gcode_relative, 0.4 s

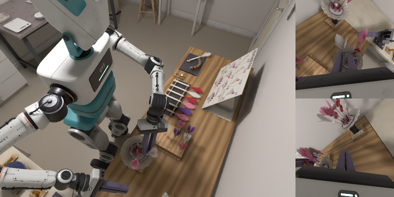R 376 -398 136, 84 20 -50, -30 -59 -75, 4. L 423 -227 192, -4 -53 -85, -79 -50 35, 18. Base. Camera 516 -488 1006, -18 55 -82, 96 29 -1

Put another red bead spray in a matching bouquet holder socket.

T1 G91 G1 X0.0 Y0.0 Z0.0 A0.0 B0.0 C0.0 S6.9
T2 G91 G1 X-1.0 Y35.7 Z20.3 A-0.5 B-2.1 C0.5 S18.0
